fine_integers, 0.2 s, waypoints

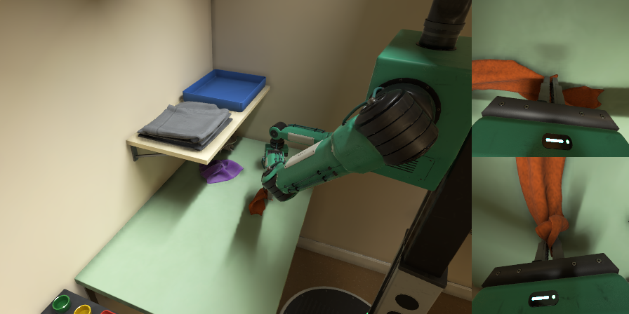R 556 -368 25, 0 0 -100, 85 52 0, 8. L 473 -156 18, 0 -1 -100, -17 99 -1, 5. Base. Camera 63 836 953, 43 -71 -56, -85 -53 2
55565,-36833,2494,15337,27417,50,839,47327,-15636,1761,-2665,31289,-216,485,0,0,0

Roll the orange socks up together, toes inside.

55623,-36788,2364,15354,27416,41,2517,47282,-15236,2031,-2750,31270,-549,557,0,-2,5
